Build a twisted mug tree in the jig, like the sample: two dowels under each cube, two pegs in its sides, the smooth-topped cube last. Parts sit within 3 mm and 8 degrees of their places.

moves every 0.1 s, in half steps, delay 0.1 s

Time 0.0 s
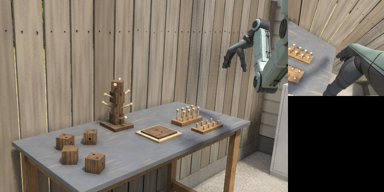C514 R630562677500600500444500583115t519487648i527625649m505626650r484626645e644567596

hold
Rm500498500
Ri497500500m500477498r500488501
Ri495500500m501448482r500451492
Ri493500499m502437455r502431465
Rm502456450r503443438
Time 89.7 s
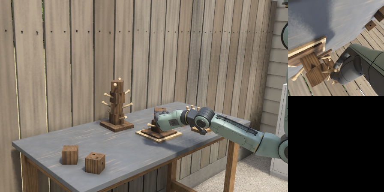C514 R525612598472495596413544477004t521541649i521573650m508554579r487551570e641611511

Rt500499500i500501500
Rt500499500i500502500
Rt500495500i499505500
Rt499494500m500500502r500498504
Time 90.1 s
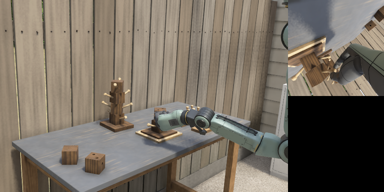C514 R525612598472495596413544477006t520539649i521575650m508554579r487551570e641611511

Rm500502505r500499506
Rm500499508r500499506
Rr500499505
R499500497m499500503
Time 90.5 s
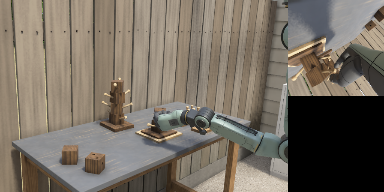C514 R525612598472495596413544477013t520534649i521579650m508553585r487549577e641611511

R503496480498502499500m499500502
R508494465495502497500m500500502r500500501
R518502464486504496500
R530514478476508492500m500500502
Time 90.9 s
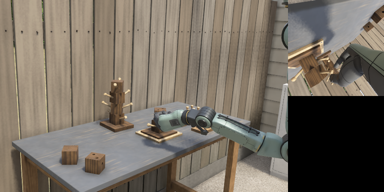C514 R526611593473498596413544477013t520534649i521579650m508553588r487548579e643611511

R545518511468510492500
R554518545465510495500
R553510566471508501500
R551502574476506504500
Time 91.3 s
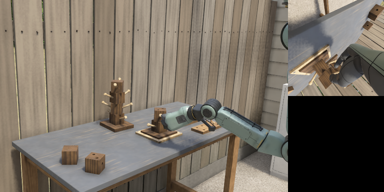C514 R537616597480522595414542472013t520534649i521579650m508553590r487548579e644611510

R548496579480506506500
R544494584481506507500
R541492589483506508500
R540492595483506508500
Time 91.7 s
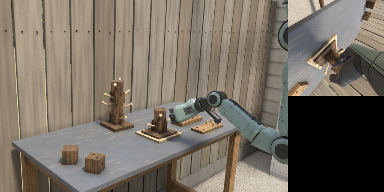C514 R548616615481535592411533469013t520534649i521579650m508553590r487548579e637611511

R538492599483506508500
R534492601482504510500
R533492603482504510500
R533490603480506509500
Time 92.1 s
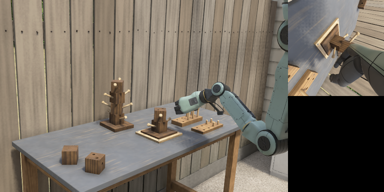C514 R555615634481544588408523468013t520534649i521579650m508553590r487548579e628611525

R531490602480506509500
R533490603482504510500
R534494601484504511500
R534500601485506509500
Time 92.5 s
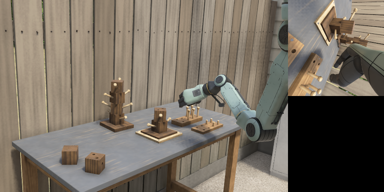C514 R562613657480555581406511469013t520534649i521579650m508553590r487548579e624606547

R529512593483506508500
R523526578486504508500
R514536553492502505500
R505540522
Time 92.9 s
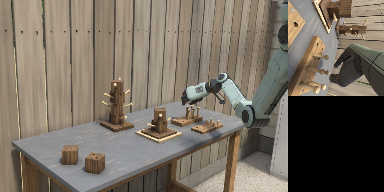C514 R569618679478564574404500471013t520534649i521579650m508553590r487548579e624598565

R501532503500502500500
R499516497
hold
hold
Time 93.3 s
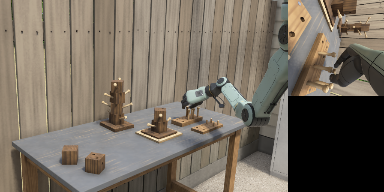C514 R569623680478564574404499472013t520534649i521579650m508553590r487548579e625597567

Rt500501500i500498500
R499502497t500505500i500495500
Ri500495500
Rt500505500i501494500
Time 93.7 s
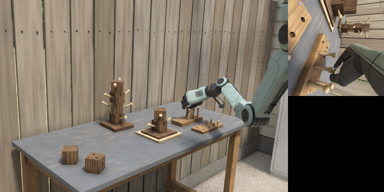C514 R569623680478564574404499472009t520536649i521576650m508553590r487548579e625597566

Rt500504500i501494500
Rt500504500i501494500
Rt500502499i500497499
Rt501507498i501493498m500500498r500500498
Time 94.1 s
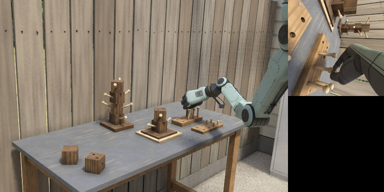C514 R569623680478564574404499472004t520539649i521571651m508553590r487548579e625597566

Rt501512496i502489496m500499496r500500496
Rt501513496i502488496
R500496500t501512497m500500496r500500496
R500478500t500510498i501490497m500500496r500500497
